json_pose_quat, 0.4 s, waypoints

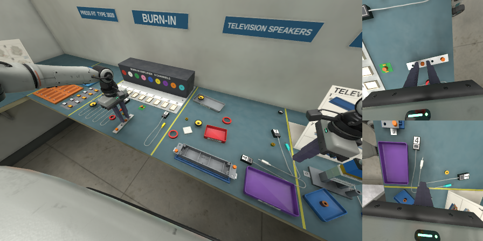R 470 -330 102, 0 0 -100, 97 -23 0, 0. L 496 473 32, 0 0 -100, -98 17 0, 26. Base. Camera 146 24 528, 64 21 -74, 31 -95 0
{"right": {"position": [0.470, -0.330, 0.102], "rotation": [0.001, 0.785, 0.619, 0.002], "gripper": 0.000}, "left": {"position": [0.496, 0.473, 0.032], "rotation": [0.001, 0.643, -0.766, -0.001], "gripper": 0.026}, "base": [0.000, 0.000, 0.000]}

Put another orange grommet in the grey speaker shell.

{"right": {"position": [0.469, -0.330, 0.102]}, "left": {"position": [0.496, 0.472, 0.025], "rotation": [-0.001, 0.643, -0.766, 0.001], "gripper": 0.009}}
